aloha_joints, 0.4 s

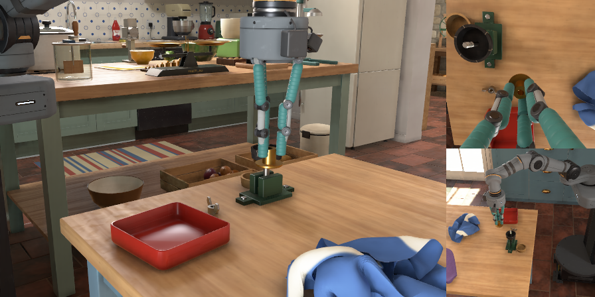R joints -17 -7 54 49 -27 92 54, 650 253 123, -1 0 -100, 83 56 -1, 20. Torso joints 704. Base. Camera 1077 -346 314, -64 73 -26, 75 66 0
[-0.305, -0.129, 0.951, 0.861, -0.471, 1.601, 0.939, 0.16, 0.704, 0.000, 0.000, 0.000]

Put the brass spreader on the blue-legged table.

[-0.281, -0.150, 1.038, 1.007, -0.359, 1.297, 1.049, 0.10, 0.704, 0.000, 0.000, 0.000]
